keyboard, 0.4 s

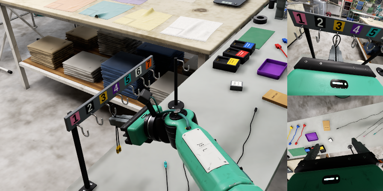R 391 351 932, 0 100 0, -58 0 -81, 110. L -106 537 674, -79 27 55, 58 1 82, 1. Camera 1529, -3 57 82, 100 6 0

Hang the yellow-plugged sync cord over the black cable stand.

L> d21 s15 x1
